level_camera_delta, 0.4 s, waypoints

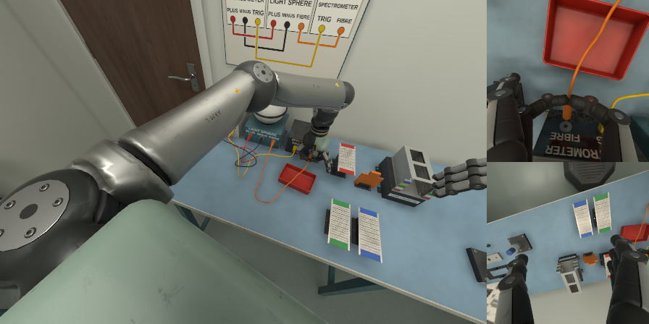R 458 307 151, 0 100 0, -84 0 55, 126, tips 0 -75 145, 23 74 147, 0 74 147, -23 74 147. L 270 579 469, 3 100 -9, -92 6 38, 0, tips 0 10 129, 23 -80 145, 0 -6 131, -23 -84 143. Base. Head 33 51. Camera 1477, 0 78 63, 100 0 0

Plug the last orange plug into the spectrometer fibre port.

R499500500500500500500 L504503513504500499501t500493496i500499500m500512492r500495497
